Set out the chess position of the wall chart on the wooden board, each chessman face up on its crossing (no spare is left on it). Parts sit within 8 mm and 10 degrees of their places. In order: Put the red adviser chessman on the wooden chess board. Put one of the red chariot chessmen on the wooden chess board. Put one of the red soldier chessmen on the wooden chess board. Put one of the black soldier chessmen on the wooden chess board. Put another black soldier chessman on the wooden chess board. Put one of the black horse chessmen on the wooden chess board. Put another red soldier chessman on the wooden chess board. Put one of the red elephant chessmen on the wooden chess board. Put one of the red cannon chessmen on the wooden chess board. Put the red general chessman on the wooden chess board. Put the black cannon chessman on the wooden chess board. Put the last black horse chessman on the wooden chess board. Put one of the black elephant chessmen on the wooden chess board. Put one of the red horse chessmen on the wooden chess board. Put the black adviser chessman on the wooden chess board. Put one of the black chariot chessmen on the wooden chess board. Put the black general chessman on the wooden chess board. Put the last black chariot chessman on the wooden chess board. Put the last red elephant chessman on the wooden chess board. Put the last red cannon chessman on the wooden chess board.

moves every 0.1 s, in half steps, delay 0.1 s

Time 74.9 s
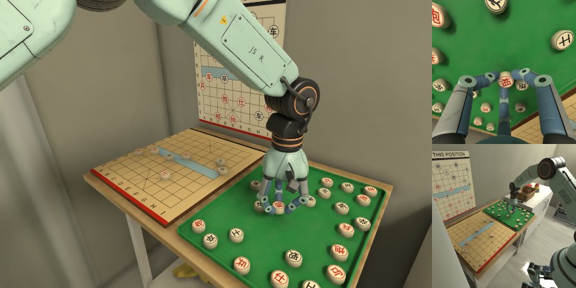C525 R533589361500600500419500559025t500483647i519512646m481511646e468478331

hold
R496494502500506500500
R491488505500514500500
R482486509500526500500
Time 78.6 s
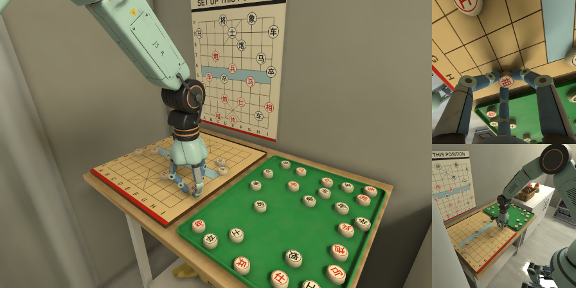C525 R481593386500600500600500494025t500484646i519512646m481512646e443466342

R500500500t500496500i504503500m496502500
R500494500t500489500i506504500m493504500
R501490498t500491500i505503500
R501482498i501500500m499500500
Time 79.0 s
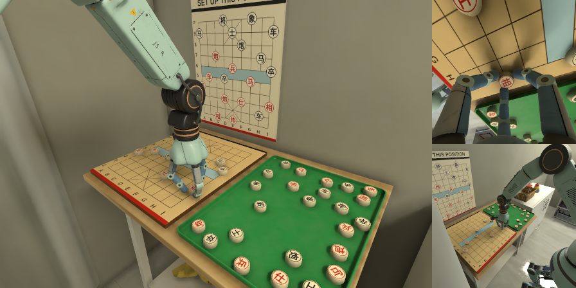C525 R481593386500600500600500493034t500479646i523515646m477514646e443466342

R501476498500498500500t500498500
R503478487500496500500
R506482467500492500500i499499500
R511486435500484500500m500500501
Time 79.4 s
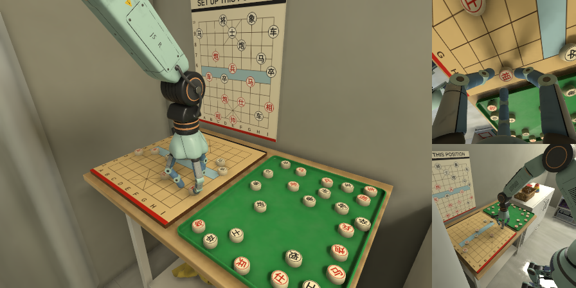C525 R482588385500600500600500495040t500472646i524515646m476514646e442463340

R516490410500476500500
R519498400500474500500
R518506404500476500500
R512512428500482500500
